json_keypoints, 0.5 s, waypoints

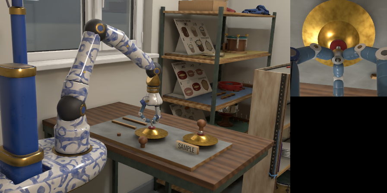R 464 -83 955, 0 -1 -100, 36 93 -1, 18, tips 0 -19 132, 15 8 132, -13 7 132. Base. Camera -712 -1019 1433, 75 62 -23, 65 -76 3
{"arm": {"points": [464.5, -82.2, 1074.5, 457.2, -101.0, 954.7, 470.6, -65.7, 954.3], "thumb": [0.0, -18.8, 131.9], "index": [14.8, 8.0, 132.2], "middle": [-13.1, 7.3, 132.0]}, "base": [0.0, 0.0, 0.000]}

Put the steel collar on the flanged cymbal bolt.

{"arm": {"points": [463.4, -82.6, 1063.3, 459.5, -93.7, 943.3, 467.9, -72.2, 943.3], "thumb": [0.0, -13.2, 129.2], "index": [6.6, 2.5, 127.0], "middle": [-5.1, 2.9, 126.1]}, "base": [0.3, 0.0, 0.001]}
